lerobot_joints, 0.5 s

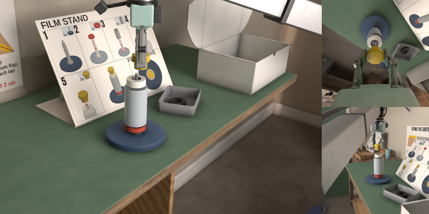R joints 32 107 268 270 0 -107 -163, 863 -500 217, 0 0 -100, -75 -66 0, 43. Torso joints 567. Camera 1571 82 522, -73 -53 -43, -60 80 4
{"j1.pos": 31.6, "j2.pos": 106.8, "j3.pos": 268.2, "j4.pos": 269.5, "j5.pos": 0.0, "j6.pos": -107.1, "j7.pos": -163.0, "grip.pos": 45, "t1.pos": 566.9}

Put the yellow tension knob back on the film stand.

{"j1.pos": 31.6, "j2.pos": 106.3, "j3.pos": 271.3, "j4.pos": 272.7, "j5.pos": 0.0, "j6.pos": -106.3, "j7.pos": -163.0, "grip.pos": 37, "t1.pos": 566.9}
